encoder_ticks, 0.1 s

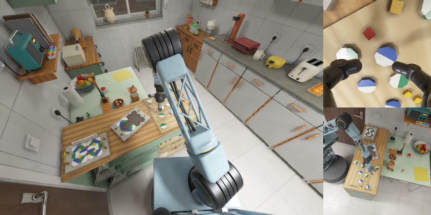R joints -29 47 -17 104 24 32 0, 689 185 68, 0 0 -100, 100 -6 0, 53, tips 0 -39 162, 30 122 159, 0 37 164, -30 125 157. Torso joints 623. Base. Camera 15 201 907, 62 -3 -79, -4 -100 0
1713,2583,1850,3235,2326,2417,2047,53,0,-39,162,30,122,159,0,37,164,-30,125,157,623,0,0,2048

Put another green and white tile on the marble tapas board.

1764,2614,1844,3194,2338,2424,2003,52,0,-39,162,30,125,157,0,37,164,-30,125,157,623,0,0,2048
